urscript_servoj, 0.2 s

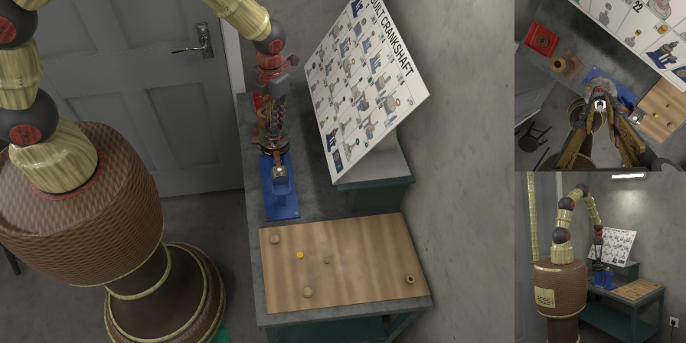R joints 0 19 34 91 0 36 159, 588 -1 266, -1 0 -100, 35 -94 -1, 21. Torso joints 375. Base. Camera 302 -709 1096, 17 55 -82, 92 -39 -7
servoj([0.0068, 0.3368, 0.5957, 1.5857, 0.0081, 0.6247, 2.7677])
rq_move(214)
set_torso([0.375])
set_base([0.000, 0.000, 0.0000])

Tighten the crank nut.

servoj([0.0041, 0.3433, 0.5931, 1.5794, 0.0028, 0.6354, 2.9755])
rq_move(225)
